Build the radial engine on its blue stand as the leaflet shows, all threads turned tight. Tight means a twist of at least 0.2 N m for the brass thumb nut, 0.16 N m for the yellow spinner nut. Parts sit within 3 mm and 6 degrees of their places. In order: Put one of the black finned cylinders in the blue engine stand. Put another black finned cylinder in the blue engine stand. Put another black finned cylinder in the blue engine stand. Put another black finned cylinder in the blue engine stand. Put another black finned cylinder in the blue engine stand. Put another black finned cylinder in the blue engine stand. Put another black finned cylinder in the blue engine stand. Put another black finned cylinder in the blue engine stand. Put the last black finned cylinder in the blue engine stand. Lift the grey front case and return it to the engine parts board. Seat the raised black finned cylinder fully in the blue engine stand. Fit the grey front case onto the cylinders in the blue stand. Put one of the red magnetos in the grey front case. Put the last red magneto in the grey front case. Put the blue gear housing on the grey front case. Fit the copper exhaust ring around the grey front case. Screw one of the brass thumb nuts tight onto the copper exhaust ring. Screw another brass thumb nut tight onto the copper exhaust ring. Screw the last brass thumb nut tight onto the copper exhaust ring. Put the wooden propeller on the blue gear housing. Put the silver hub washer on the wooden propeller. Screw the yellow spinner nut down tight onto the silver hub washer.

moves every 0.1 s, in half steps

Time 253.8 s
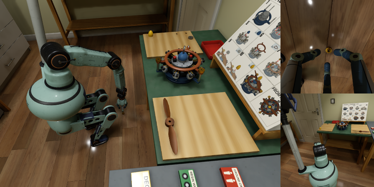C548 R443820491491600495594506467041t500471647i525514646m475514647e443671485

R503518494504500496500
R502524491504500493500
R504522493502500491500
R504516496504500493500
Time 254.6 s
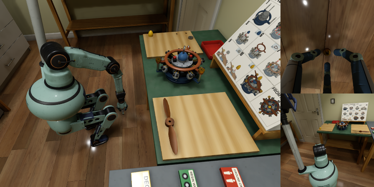C548 R443828489498600499594502467041t500471647i525514646m475514647e440678482

R503506500
hold
R500502500
hold
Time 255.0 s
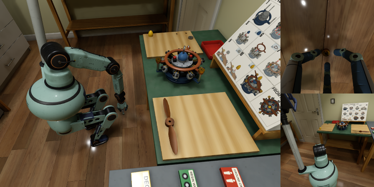C548 R444829488500600500594500467041t500471647i525514646m475514647e440679481

R500500500
hold
hold
hold
R499502499
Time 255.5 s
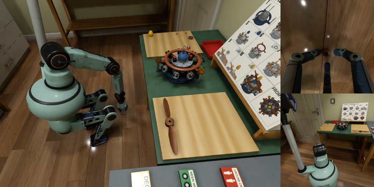C548 R444829488500600500594500467041t500471647i525514646m475514647e440679481

R496506499
R494508497
R496510499
R499510501
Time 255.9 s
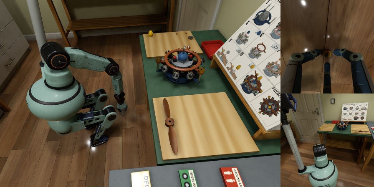C548 R443830488500600500594500467041t500471647i525514646m475514647e439681481

R500510500499500501500
R500512500e491512495
R500508500
R499508501
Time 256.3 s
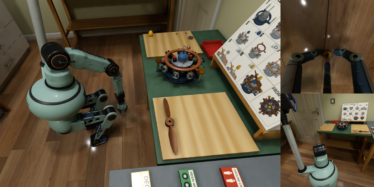C548 R443832488500600499594500467041t500471647i525514646m475514647e438683480

R500508500
R501504501
R500504500
R500504500
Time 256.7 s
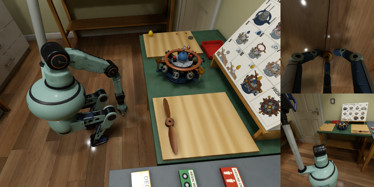C548 R443833488500600500594500467041t500471647i525514646m475514647e437684479

R500504500
R500504500
R500504500
R500504500
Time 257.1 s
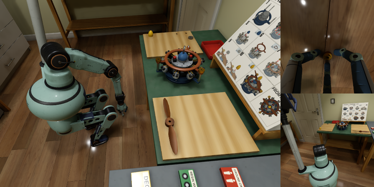C548 R443834488500600500594500467041t500471647i525514646m475514647e436685479

R501504501
R501504501
R500500500
hold
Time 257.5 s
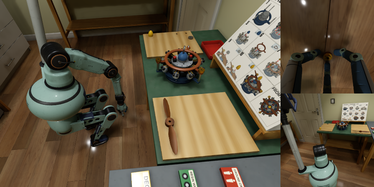C548 R443834488500600500594500467041t500471647i525514646m475514647e436685479

hold
R501500501
hold
hold
R503502500
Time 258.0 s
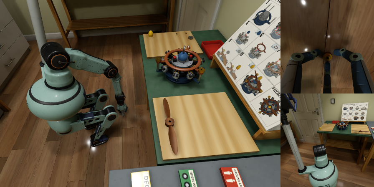C548 R443834488500600500594500467042t500471647i525514646m475514647e436685479

Rt500507500i495498500m505497500
Rt500512500i490495500m510494500
Rt500504499i498499499m503498499
Rt500509496i491495496m510494496
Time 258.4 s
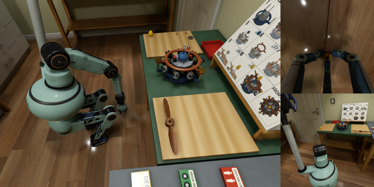C548 R443834488500600500594500467028t500478647i519511646m481511646e436685479

Rt500513495i485491493m515491493
Rt500515494i483490492m517491492
Rt500511496i486492494m513492494
Rt500511495m513493493
Ri488493494
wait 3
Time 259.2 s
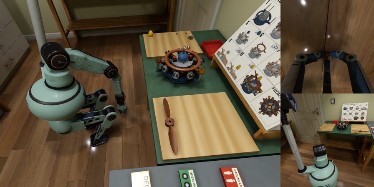C548 R443834488500600500594500467019t500482645i515509645m485508645e436685479

R500500500
R500498500
R500494500
R500492500t500506498i494496498m506497498
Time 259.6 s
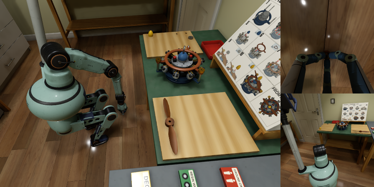C548 R443834488500600500594500467012t500486644i512507643m488506643e437684479

R499492499499500501500t500499501i499500500m501500500
R500488500499500504500t500501500i498499499m502499499
R501486501497500506500i497498498m504498498
R501486501496500507500t500504499i495497498m506497498
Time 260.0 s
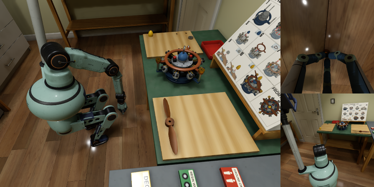C548 R444831488498600498594501467008t500486644i510506643m490505643e438682480

R499488501496500507500t500505498i495497498m506497498
R499488501498500509500t500495502i507504504m493504504
Rt500494503i507504505m492505505
R501496501
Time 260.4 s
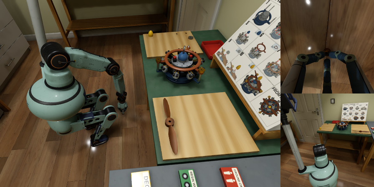C548 R443829488494600496594505467015t500484646i514507646m487508646e440680481

hold
R500500500
R500500500
Rt500495502i505503502m495503502
Rt500481505i520512506m480512506
Rt500460507i537522505m463521505
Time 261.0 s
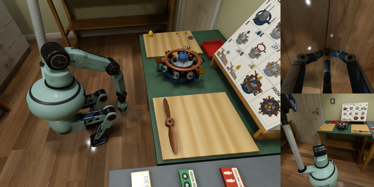C548 R444829489494600496594505467031t500477649i520511649m480512649e440680481

Rt500447500i542525501m458524501
Rt500459496i538522495m463521495
Rt500474494i525514494m475514494
Rt500488496i513508495
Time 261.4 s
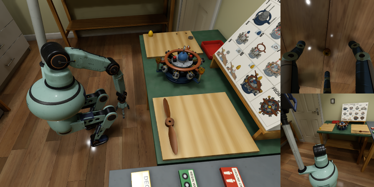C548 R444829489494600496594505467135t500424649i566538649m435537649e440680481

hold
Rt500496499
hold
Rt500502500i499499500m502499500
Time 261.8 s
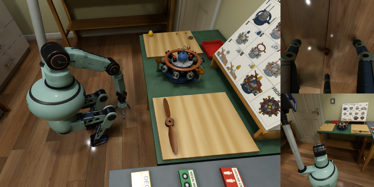C548 R444829489494600496594505467142t500417647i571541647m429540647e440680481

Rt500513500i490494500m510494499
Rt500513500i490494500
R500500500501500499500t500510499i491495499m508495499
R499502499t500507499i491495499m509495499
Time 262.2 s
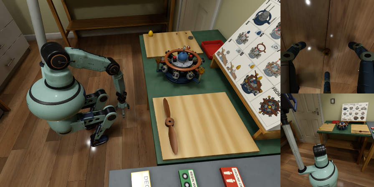C548 R443829488494600497594505467122t500431647i559535647m440534647e440680481

Rt500506500i491494500m510494500
Rt500506500i490494500m511494500
R500500500501500499500t500506500i489494500m511494500
Rt500507500i490494500m511494500
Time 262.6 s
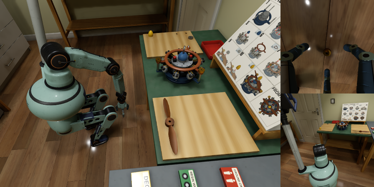C548 R443829488495600498594504467097t500439647i547527647m453527646e440680481

R500502500500500497500t500508500i490494500m511494500
Rt500508500i490494496m511494495
R497500500t500509500i490494493m511494492
Rt500509500i489494488m512493487
